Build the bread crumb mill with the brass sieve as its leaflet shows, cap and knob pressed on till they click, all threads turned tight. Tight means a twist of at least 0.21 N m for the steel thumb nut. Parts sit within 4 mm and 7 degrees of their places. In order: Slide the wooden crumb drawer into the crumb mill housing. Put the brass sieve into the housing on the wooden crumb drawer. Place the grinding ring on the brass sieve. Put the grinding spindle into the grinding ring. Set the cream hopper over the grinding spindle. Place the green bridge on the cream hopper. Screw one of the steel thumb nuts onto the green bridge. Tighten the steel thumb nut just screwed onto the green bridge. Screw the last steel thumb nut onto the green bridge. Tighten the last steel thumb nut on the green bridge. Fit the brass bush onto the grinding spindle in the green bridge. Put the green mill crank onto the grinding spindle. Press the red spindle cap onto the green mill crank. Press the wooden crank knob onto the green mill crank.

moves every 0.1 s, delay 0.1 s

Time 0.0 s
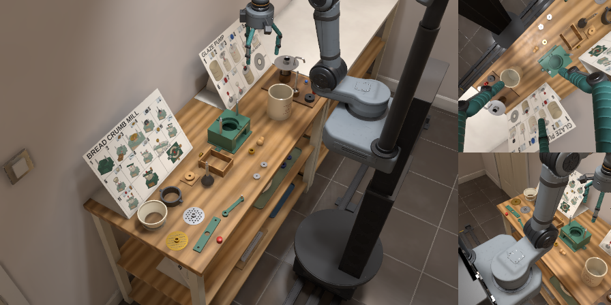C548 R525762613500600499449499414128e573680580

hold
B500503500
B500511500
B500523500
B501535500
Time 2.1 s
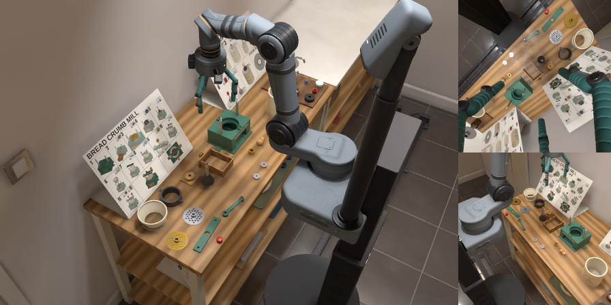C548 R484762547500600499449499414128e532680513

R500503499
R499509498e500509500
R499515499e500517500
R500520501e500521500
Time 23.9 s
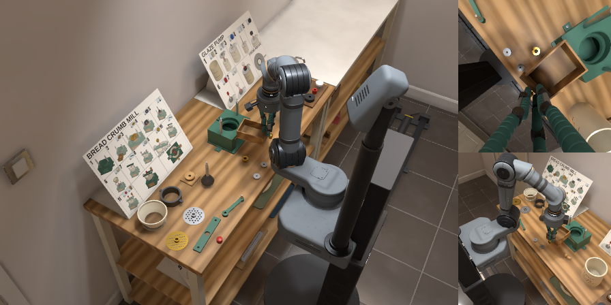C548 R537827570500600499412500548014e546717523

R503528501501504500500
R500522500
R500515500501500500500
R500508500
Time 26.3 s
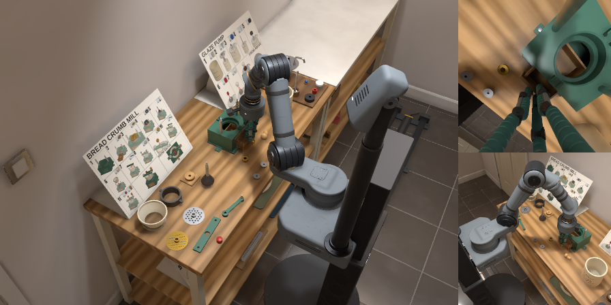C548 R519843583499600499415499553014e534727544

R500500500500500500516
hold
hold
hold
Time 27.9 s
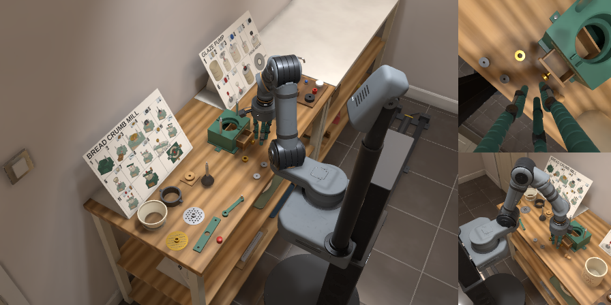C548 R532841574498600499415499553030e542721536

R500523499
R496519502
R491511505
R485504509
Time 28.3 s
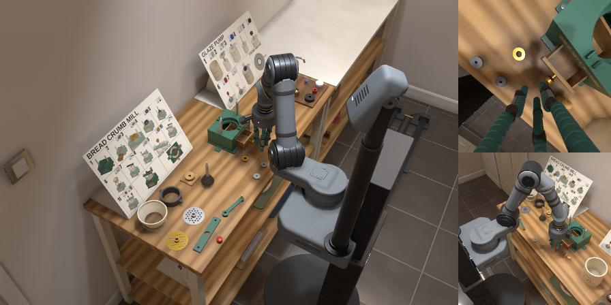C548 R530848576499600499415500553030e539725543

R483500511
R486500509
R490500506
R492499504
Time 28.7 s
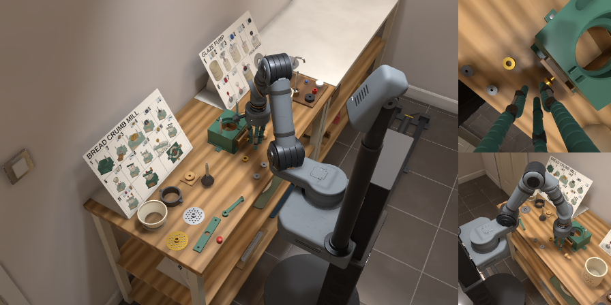C548 R524848579499600499415500553030e536727545

R495500503
hold
hold
hold
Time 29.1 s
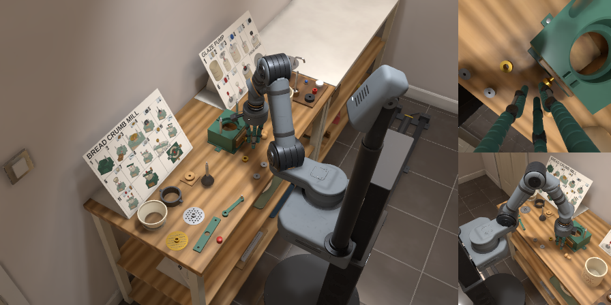C548 R523848580499600499415500552030e535727545

R502499499
R504498498
R505498498
R504498498
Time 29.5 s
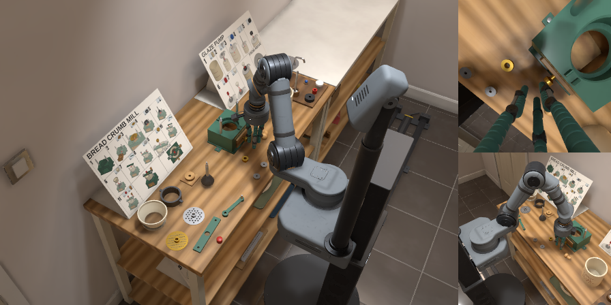C548 R524847579499600499415499553030e536726545

R502494499
R500488499
R499478498
R497468495
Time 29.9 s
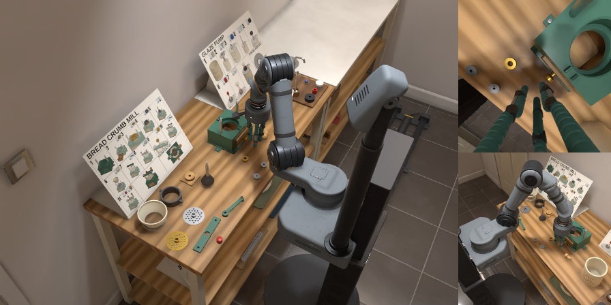C548 R525841579499600499415499552030e538724540

R492462487
R486461477
R479469467
R474480460499500499508
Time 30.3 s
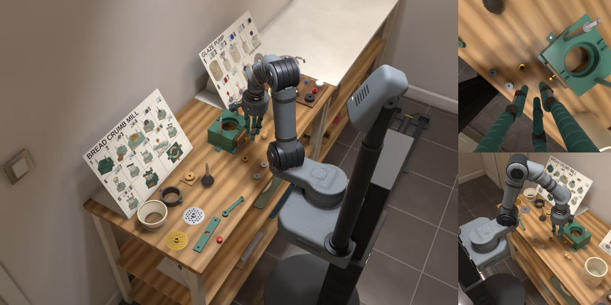C548 R519825569498600500415499553030e539718524

R471491456
R470498454500499500500
R471504454
R471507455
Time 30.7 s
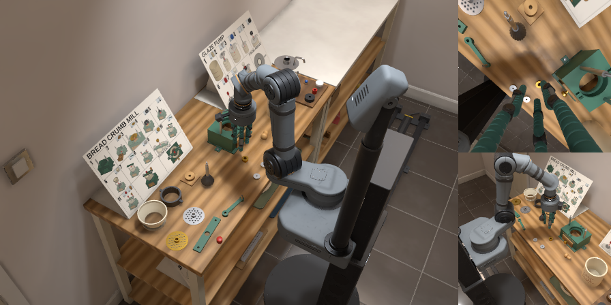C548 R506824549499600500414499552038e536717509

R471508456
R471508456
R471508455
R471508455
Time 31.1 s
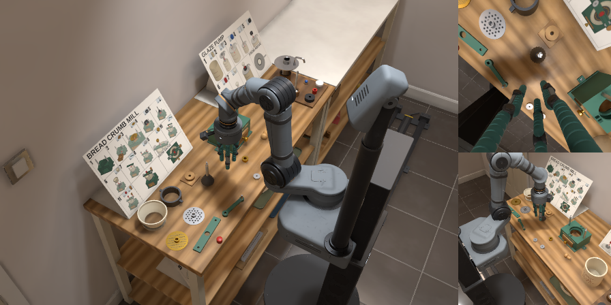C548 R493827529500600500414500552038e531718500

R471507456
R471507456
R471508455
R470508455500499500500
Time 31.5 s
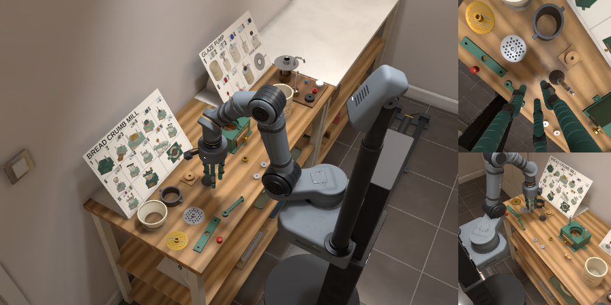C548 R481831509500600500414500552038e523719491

R470508456
R471508456
R471508456
R471508456
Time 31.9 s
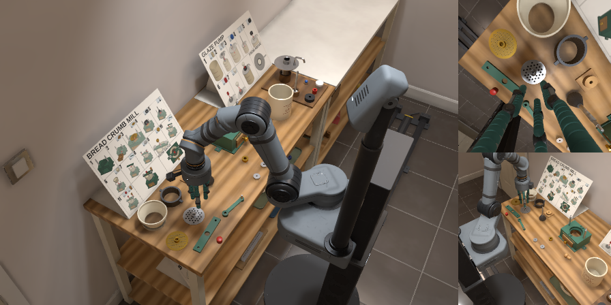C548 R468835490501600501414501551038e513723482

R472509458
R474510461
R477511466
R481511472499499501500
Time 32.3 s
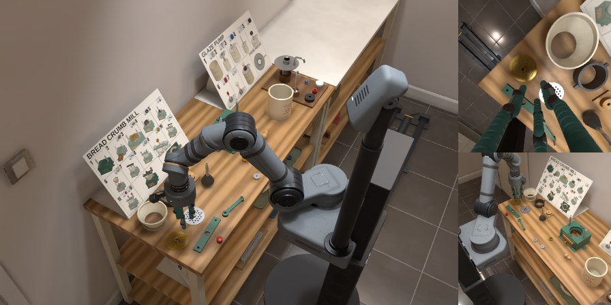C548 R457839472501600501414501551038e503729473

R485512479
R489512486
R494509492
R497506497
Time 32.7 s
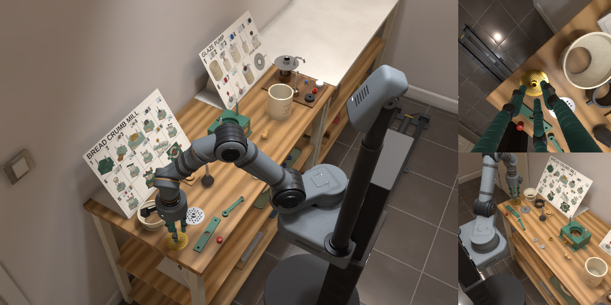C548 R452844465501600500414501551038e498733469

R499503500
hold
hold
hold
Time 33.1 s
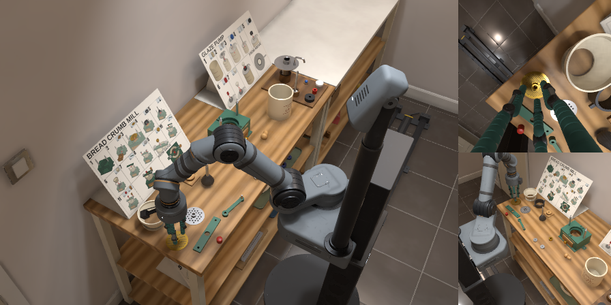C548 R452845465500600500414500550038e498734469

R500505501
R500510502
R500514501
R500515500
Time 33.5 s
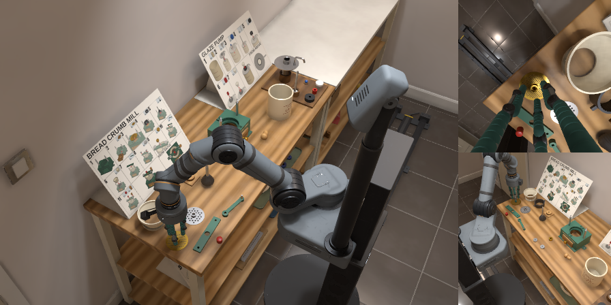C548 R452849465500600500414500550038e496735469

R500512500
R500507500
R501503500
R500501500
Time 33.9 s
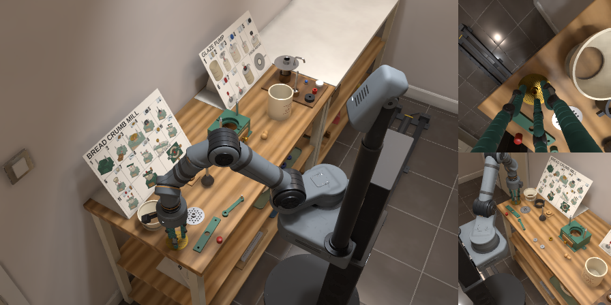C548 R452853465501600500414501551038e494737469

hold
R500500500500500500471
hold
hold
hold
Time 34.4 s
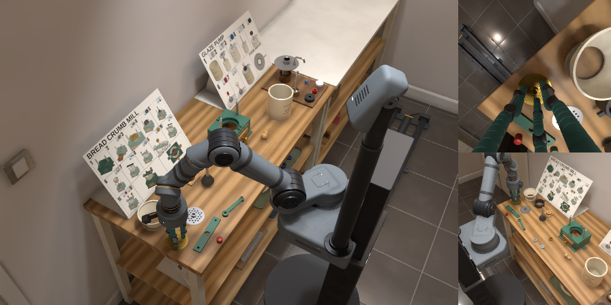C548 R452853465500600500414500551027e494737469

hold
hold
hold
hold
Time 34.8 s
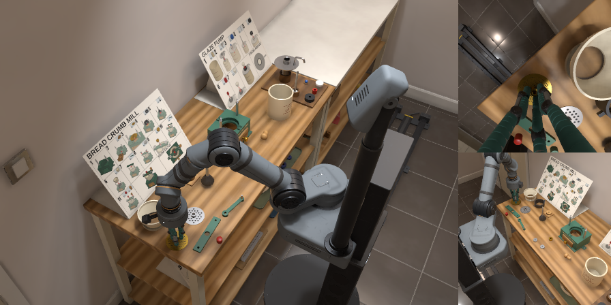C548 R452853465500600500414500551018e494737469

hold
hold
R500495500
R500488501
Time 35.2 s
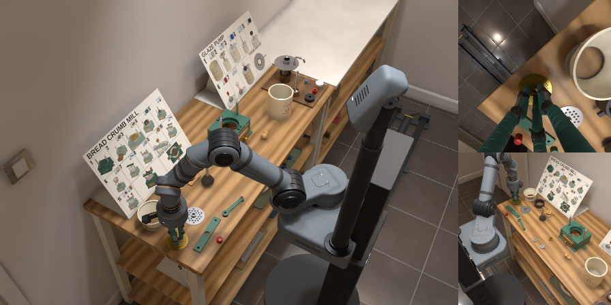C548 R452853465501600500414501551018e495737469

R501478505
R504470511
R508465521500501500500
R512464531
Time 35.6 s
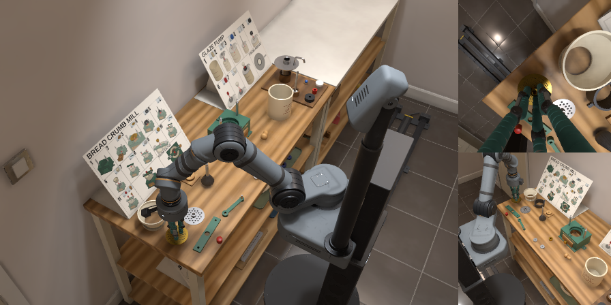C548 R453842469500600500414500551018e502730472

R515468539
R516473543
R517478546
R517480547
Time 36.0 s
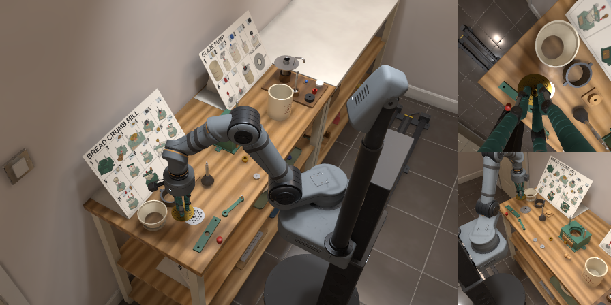C548 R460827488499600500414499551018e512723482

R517482547
R517483548501500499500
R518484548
R518484548
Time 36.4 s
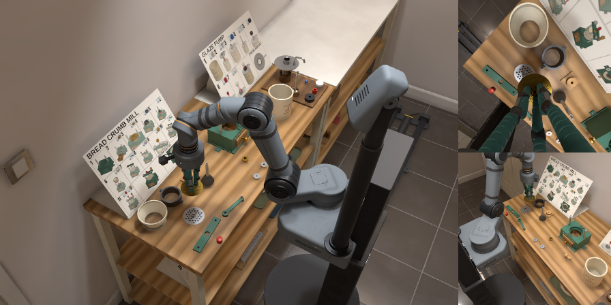C548 R467820507499600500414499551018e519720492

R517483548
R517483548
R517484547
R517484547500500499500
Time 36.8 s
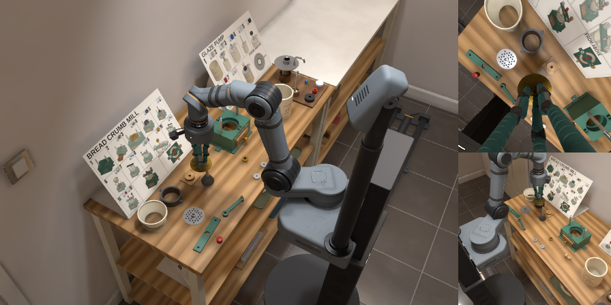C548 R474813528499600500414500551018e524719502

R517483547
R517483547
R517483547
R517484547
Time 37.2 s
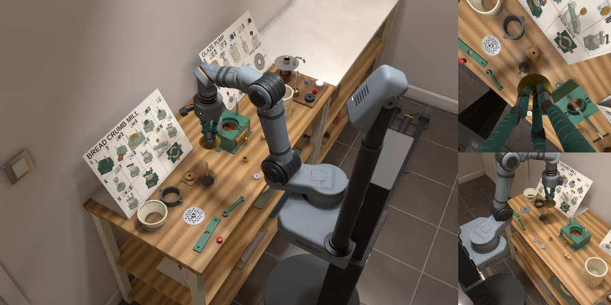C548 R482804552500600500414500551018e527720513

R517485548
R517485548
R517490549
R517497549
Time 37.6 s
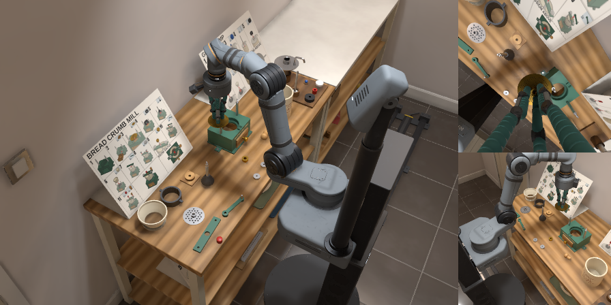C548 R489798571500600500414500550018e528722528

R516510546
R515522542
R511532532
R507538521
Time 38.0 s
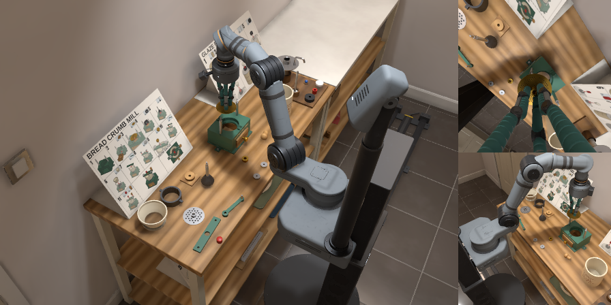C548 R496805590500600499414501550018e528727542

R504538512
R502534506
R500527502
R500521500
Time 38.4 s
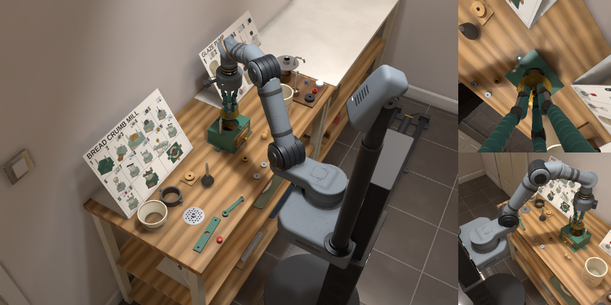C548 R498821595500600499414500551018e526730546

R499514500
R500508500
R500503499
hold
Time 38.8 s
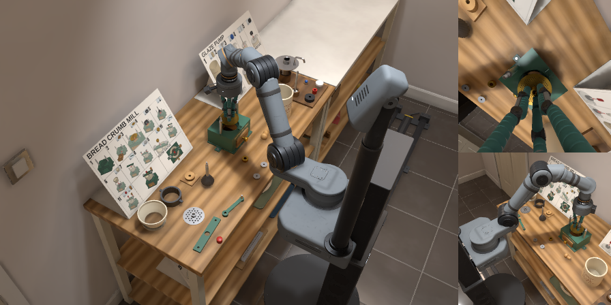C548 R498826596500600500414500551018e525731547

hold
R500500500
hold
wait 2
R500503500
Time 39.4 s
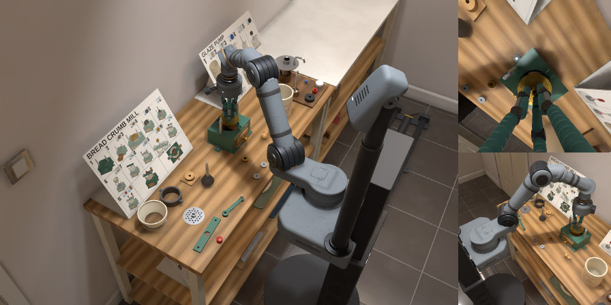C548 R498826595500600500414500551018e525731547

R499508500
R499512500
R500514500499500500500
R500513500
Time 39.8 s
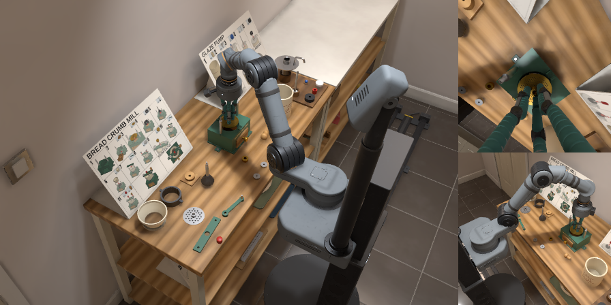C548 R497831595500600499414500551018e524733549

R500512500
R500511499
R500510500
R500507500
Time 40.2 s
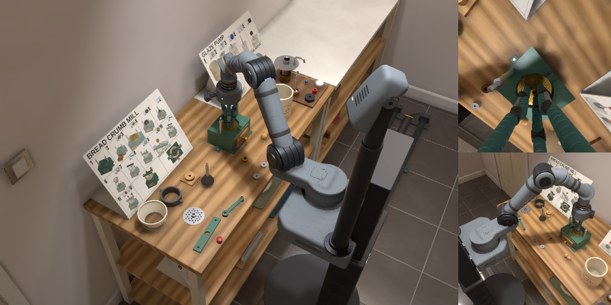C548 R497836595500600499414500551018e523734550

R500505500
hold
hold
R500502500500500500514
